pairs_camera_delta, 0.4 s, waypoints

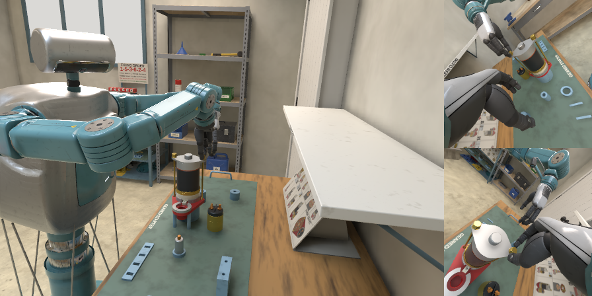R -61 20 904, -5 95 30, 21 -28 94, 9, tips 14 30 124, 15 63 126, 7 44 71. L -47 -5 1088, -4 95 30, -19 -30 93, 71, tips 16 -4 124, 24 -90 125, 7 -90 125. Base. Camera 1327, 4 -95 -30

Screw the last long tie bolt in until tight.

R: position x=+0 y=+0 z=+1 rotation rx=+1.7 ry=-29.2 rz=-9.4 grip=-9 thumb thumb_x=+2 thumb_y=+10 thumb_z=-2 index index_x=+2 index_y=-11 index_z=-3 middle middle_x=+0 middle_y=+0 middle_z=+2 | L: position x=+0 y=+0 z=+0 rotation rx=-0.4 ry=+0.1 rz=-0.3 thumb thumb_x=+1 thumb_y=-1 thumb_z=+0 index index_x=+0 index_y=+0 index_z=+0 middle middle_x=+0 middle_y=-1 middle_z=+0 | base forward=+0 left=+0 turn_left=+0.0
